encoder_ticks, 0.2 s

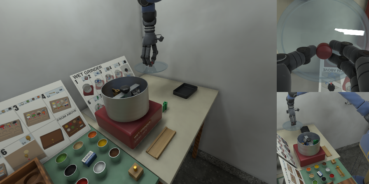R joints 129 34 -138 81 -71 35 20, 884 -399 1046, 0 1 -100, -33 94 1, 23, tips 0 -23 176, 15 22 178, -15 22 177. Torso joints 604. Base. Camera 233 76 1303, 75 -42 -51, -53 -84 -9
3511,2433,475,2969,1246,2441,2280,23,0,-23,176,15,22,178,-15,22,177,604,0,0,2048

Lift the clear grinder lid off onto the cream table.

3463,2444,467,2936,1276,2411,2258,8,0,-11,172,15,11,175,-15,12,175,604,0,0,2048
